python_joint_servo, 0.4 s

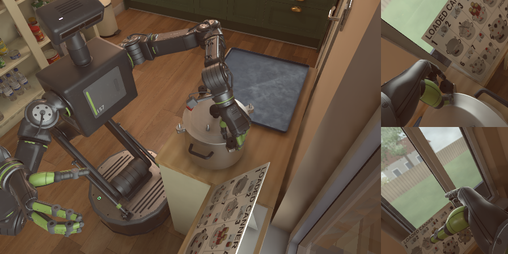R joints 48 55 13 121 59 -78 88, 476 -341 412, 69 68 -25, 72 -66 20, 96, tips 15 -12 123, 21 106 124, 4 106 125, -13 107 122, -28 104 102. L joints 108 30 -92 87 80 -70 44, 582 87 192, 0 1 -100, -96 28 0, 26, tips 15 -18 124, 15 -75 125, 6 -44 71, -10 -40 61, -22 -40 55. Torso joints 300. Base. Camera 815 -396 898, -41 50 -77, 80 60 -4
right.servo_j([0.831, 0.967, 0.228, 2.104, 1.037, -1.363, 1.536])
right.gripper.move(0.096)
right.move_thumb(0.015, -0.012, 0.123)
right.move_index(0.021, 0.106, 0.124)
right.move_middle(0.004, 0.106, 0.125)
right.move_ring(-0.013, 0.107, 0.122)
right.move_little(-0.028, 0.104, 0.102)
left.servo_j([1.879, 0.530, -1.605, 1.513, 1.393, -1.226, 0.762])
left.gripper.move(0.026)
left.move_thumb(0.015, -0.018, 0.124)
left.move_index(0.015, -0.075, 0.125)
left.move_middle(0.006, -0.044, 0.071)
left.move_ring(-0.010, -0.040, 0.061)
left.move_little(-0.022, -0.040, 0.055)
torso.move(0.300)
base.move(0.000, 0.000, 0.000)

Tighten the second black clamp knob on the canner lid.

right.servo_j([0.836, 0.968, 0.224, 2.103, 1.037, -1.364, 1.537])
left.servo_j([1.970, 0.273, -1.745, 1.363, 1.314, -1.649, 1.636])
left.gripper.move(0.027)
left.move_index(0.015, -0.076, 0.125)
left.move_middle(0.006, -0.044, 0.073)
left.move_ring(-0.010, -0.040, 0.065)
left.move_little(-0.021, -0.038, 0.058)
